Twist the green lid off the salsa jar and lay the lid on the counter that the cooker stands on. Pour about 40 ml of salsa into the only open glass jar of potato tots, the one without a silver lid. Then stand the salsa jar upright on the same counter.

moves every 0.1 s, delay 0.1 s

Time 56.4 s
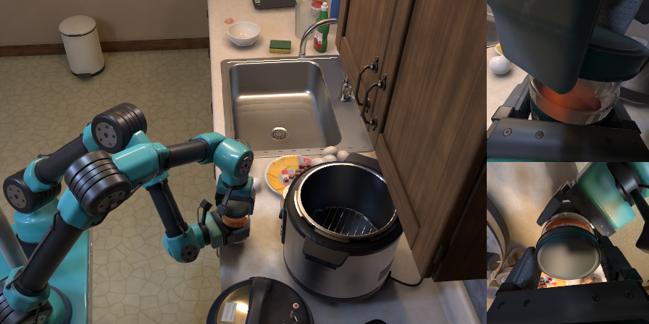C544 R493785495500600500401500514080 L497802498589503544545500410082

R500498500
hold
hold
R503500493500502500500 L498499505500499500500
R506499485500505500500 L495499511500498500500
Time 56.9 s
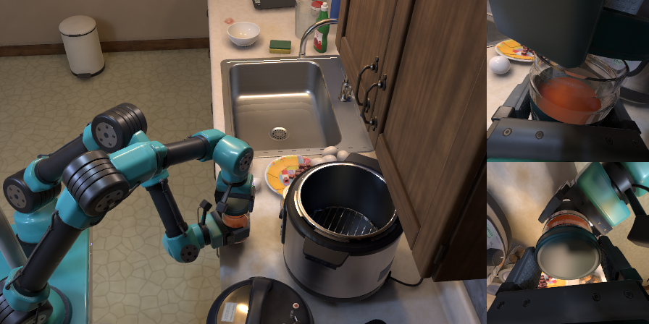C544 R493784494500600500401500515080 L497802499589503545545500411082

R510499475500510500500 L491498521500497500500
R513502468500513500500 L490497530500495500500
R512512470500513500500 L492494538500494500500
R509523478499511500500 L496492543500494500500
R505535488499510500500 L501489546500493500500
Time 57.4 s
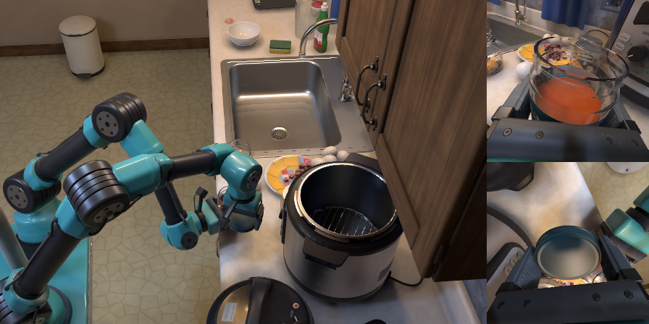C544 R499789480500600500406500535080 L493800516585503552553500415082

R502544496500509500500 L505486547500493500500
R500548500500508500500 L507484546500493500500
R500546500500508500500 L508485545500493500500
R500542500500507500500 L508487540500494500500
R500536500500505499500 L506488535500495500500
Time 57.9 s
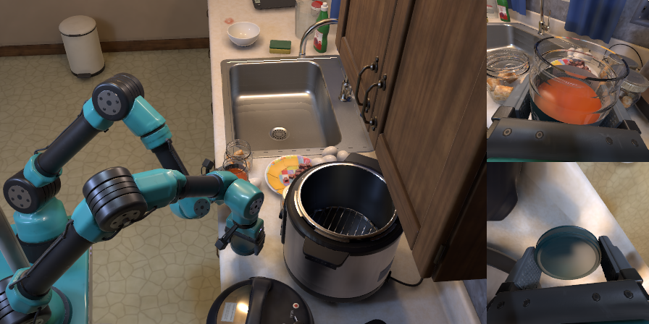C544 R500813479499600500413500550080 L496793541578504563563500422082

R500526500 L504492524500497500500
R500518500500501500500 L502494515500498500500
R500511500 L501497507
R500506500500500500513
R500503500
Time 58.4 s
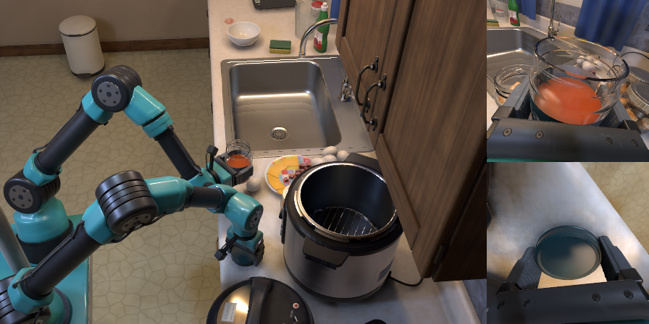C544 R500822479500600500414500552082 L497791548575504566566500424082

hold
hold
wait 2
R500497500 L500498501496500500500
R500492500 L500498501491500500500
R499482499500500499500 L500497502486500500500
